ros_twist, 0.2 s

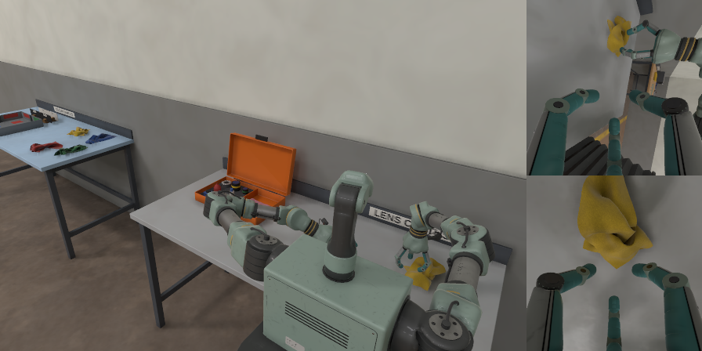R 649 -32 85, 12 2 -99, -94 -31 -12, 60, tips 0 -38 147, 33 19 147, -33 19 147. L 471 150 160, 36 -79 -50, 61 -21 77, 50, tips 0 33 146, 29 -16 147, -29 -16 147. Base. Camera -548 -226 966, 72 54 -43, 60 -80 1

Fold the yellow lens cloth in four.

right_twist: {linear: {x: 0.000, y: 0.000, z: 0.000}, angular: {x: 0.00, y: 0.00, z: 0.00}}
right_gripper: {position: 0.060}
right_thumb: {thumb_x: 0.000, thumb_y: 0.000, thumb_z: 0.000}
right_index: {index_x: 0.000, index_y: 0.000, index_z: 0.000}
right_middle: {middle_x: 0.000, middle_y: 0.000, middle_z: 0.000}
left_twist: {linear: {x: 0.000, y: 0.000, z: 0.000}, angular: {x: 0.00, y: 0.00, z: 0.00}}
left_gripper: {position: 0.050}
left_thumb: {thumb_x: 0.000, thumb_y: 0.000, thumb_z: 0.000}
left_index: {index_x: 0.000, index_y: 0.000, index_z: 0.000}
left_middle: {middle_x: 0.000, middle_y: 0.000, middle_z: 0.000}
cmd_vel: {linear: {x: 0.000, y: 0.000}, angular: {z: 0.00}}
